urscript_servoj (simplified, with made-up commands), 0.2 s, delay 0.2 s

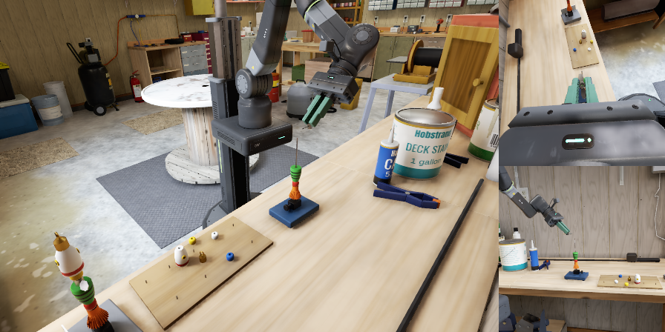R joints -2 35 91 -52 66 -62, 563 -185 264, 2 -72 -70, -100 -2 0, 12. Torso joints 422. Camera 1022 -670 495, -74 48 -48, 56 82 -4
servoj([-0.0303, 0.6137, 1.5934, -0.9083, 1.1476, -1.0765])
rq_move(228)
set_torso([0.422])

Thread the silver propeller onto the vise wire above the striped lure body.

servoj([0.0105, 0.6187, 1.5901, -0.9240, 1.1205, -1.0970])
rq_move(237)
